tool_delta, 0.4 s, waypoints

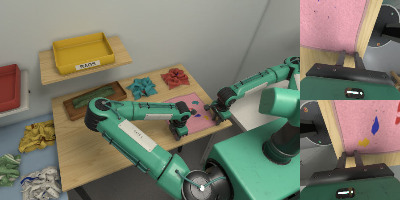R 377 907 658, 0 100 0, -39 -1 92, 26. L 146 907 560, 0 100 0, 39 0 -92, 29. Base. Camera 921, 0 74 67, 100 -1 0

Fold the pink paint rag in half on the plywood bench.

R499502502500500501494 L500498502500500500494 B500500500
